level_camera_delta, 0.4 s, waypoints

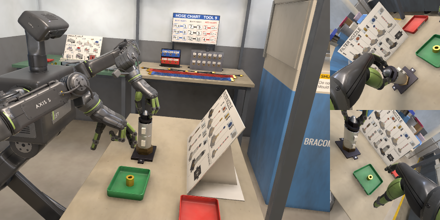R -138 396 731, 0 100 -1, 96 0 29, 96, tips 15 -12 123, 24 105 124, 6 106 125, -10 40 66, -21 39 59. L -55 390 997, 0 100 -1, -94 0 35, 25, tips 15 -27 124, 24 -69 126, 5 -65 124, -10 -41 57, -22 -41 51. Base. Camera 572, 2 35 94, 100 -6 0

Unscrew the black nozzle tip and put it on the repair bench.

R499500498500500500500t500500500i500500500m499500500r500500500l500500500 L499500497501399500485t510462482i496525491m501513494r499498499l500499500 B500500500
